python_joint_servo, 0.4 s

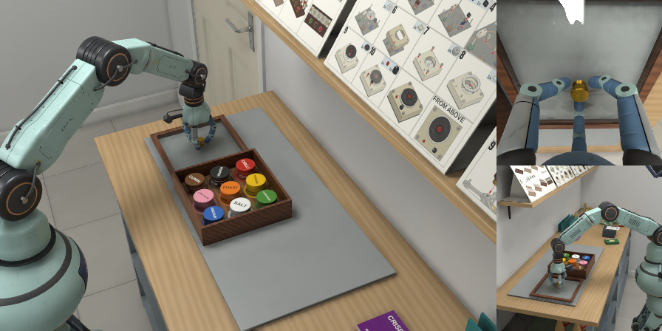R joints -30 54 70 -2 52 -29, 543 322 904, 1 2 -100, 49 87 2, 33, tips 0 -24 147, 22 12 146, -22 12 147. Torso joints 318. Base. Camera 123 -1206 2052, 28 73 -62, 92 -39 -5
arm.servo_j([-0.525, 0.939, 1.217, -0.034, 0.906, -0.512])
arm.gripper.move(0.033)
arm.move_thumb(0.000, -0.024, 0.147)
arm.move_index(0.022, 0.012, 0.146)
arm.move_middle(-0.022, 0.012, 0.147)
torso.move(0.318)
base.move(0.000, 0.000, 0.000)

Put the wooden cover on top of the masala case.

arm.servo_j([-0.525, 0.941, 1.218, -0.034, 0.904, -0.512])
arm.gripper.move(0.021)
arm.move_thumb(0.000, -0.015, 0.147)
arm.move_index(0.015, 0.009, 0.146)
arm.move_middle(-0.019, 0.011, 0.147)
